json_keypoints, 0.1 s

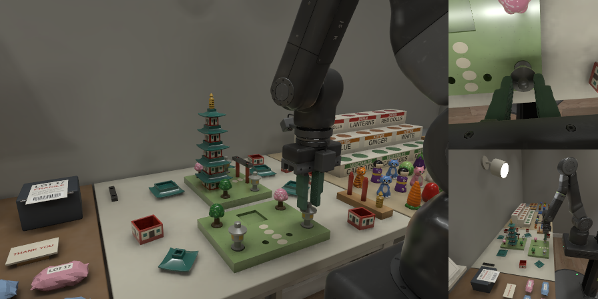R 335 2 75, 0 0 -100, 0 -100 0, 24. Base. Camera -72 392 333, 86 -43 -26, -45 -89 -2
{"arm": {"points": [334.8, 1.9, 194.8, 334.5, 23.5, 74.7, 334.6, -20.2, 74.8]}, "base": [0.0, 0.0, 0.000]}

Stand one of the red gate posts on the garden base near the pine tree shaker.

{"arm": {"points": [335.8, 0.1, 208.4, 335.6, 23.3, 88.4, 335.7, -23.4, 88.4]}, "base": [-0.1, 0.2, 0.000]}
